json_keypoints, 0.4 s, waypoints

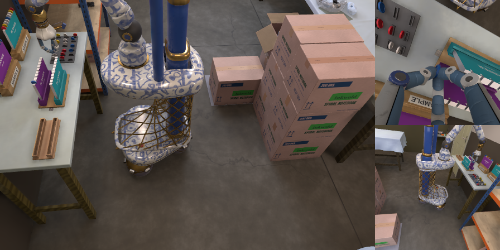R 463 -69 919, 0 -1 -100, 8 100 -1, 0, tips 0 -10 145, 5 4 145, -5 4 145. Base. Camera -18 1177 1915, -12 -58 -80, -99 12 6
{"arm": {"points": [462.9, -68.2, 1039.4, 461.7, -79.4, 919.5, 463.4, -59.5, 919.3], "thumb": [0.0, -9.6, 145.1], "index": [4.5, 3.8, 145.2], "middle": [-5.2, 4.4, 145.0]}, "base": [0.0, 0.0, 0.000]}

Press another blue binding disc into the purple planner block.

{"arm": {"points": [489.0, 24.2, 1063.2, 487.3, -1.7, 943.4, 489.4, 48.2, 943.0], "thumb": [0.0, 12.5, 130.9], "index": [-22.5, -13.2, 120.1], "middle": [21.8, -12.5, 121.0]}, "base": [-0.1, 0.0, 0.000]}
